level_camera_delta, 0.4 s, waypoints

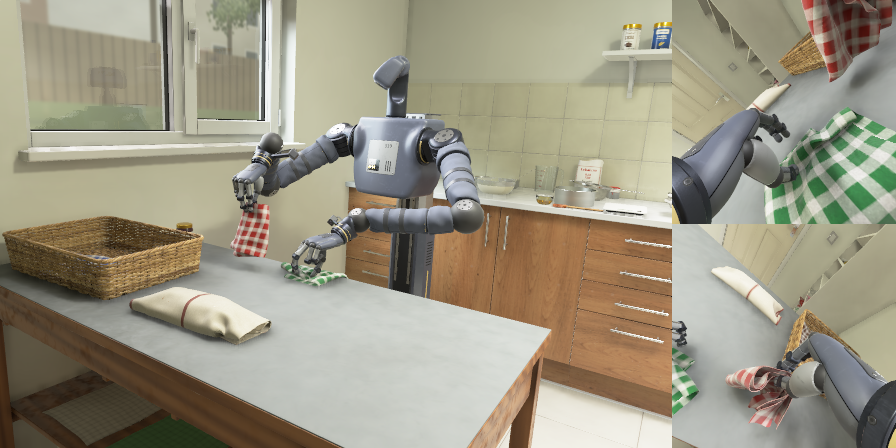R -248 275 1500, -5 100 -8, -51 -9 -85, 0, tips 14 37 125, 23 49 125, 6 52 127, -10 43 56, -22 42 51. L -71 436 1396, -32 92 -22, 77 39 50, 44, tips 14 -17 124, 24 -76 125, 6 -77 125, -10 -40 66, -21 -39 59. Base. Camera 463, 1 21 98, 100 -4 0

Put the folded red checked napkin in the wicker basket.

R500501500t506543476i494480490m497479486r500500500l500500500 L496502506501500500503t504503501i500500500m500500500r500499500l500500499 B500500500
